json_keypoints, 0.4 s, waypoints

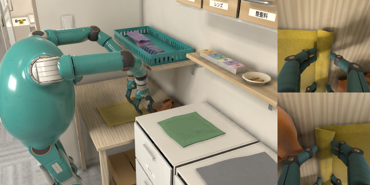R 532 -34 27, 9 3 -100, -100 1 -9, 34, tips 0 -25 144, 12 26 146, -12 26 146. L 532 101 26, 9 -3 -100, 100 0 9, 33, tips 0 25 145, 12 -25 146, -12 -26 146. Base. Camera -68 -1414 868, 34 83 -43, 92 -39 -3
{"right": {"points": [520.5, -37.6, 146.1, 558.4, -34.4, 29.1, 504.8, -33.8, 24.2], "thumb": [0.0, -24.9, 144.5], "index": [11.5, 26.1, 145.7], "middle": [-11.5, 26.0, 145.8]}, "left": {"points": [521.6, 104.7, 145.8, 558.3, 100.6, 28.6, 505.7, 100.4, 24.0], "thumb": [0.0, 24.6, 145.2], "index": [11.5, -25.0, 146.3], "middle": [-11.5, -25.5, 146.3]}, "base": [0.0, 0.0, 0.000]}

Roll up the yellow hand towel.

{"right": {"points": [522.9, -38.2, 146.1, 559.6, -34.9, 29.4, 511.5, -34.4, 24.3], "thumb": [0.0, -21.0, 144.6], "index": [11.5, 21.3, 146.0], "middle": [-11.5, 21.8, 146.1]}, "left": {"points": [522.9, 104.8, 146.0, 544.5, 100.7, 27.6, 523.1, 100.6, 25.6], "thumb": [0.0, 6.3, 139.4], "index": [11.5, -10.4, 142.5], "middle": [-11.5, -10.6, 142.4]}, "base": [-0.2, -0.1, 0.000]}
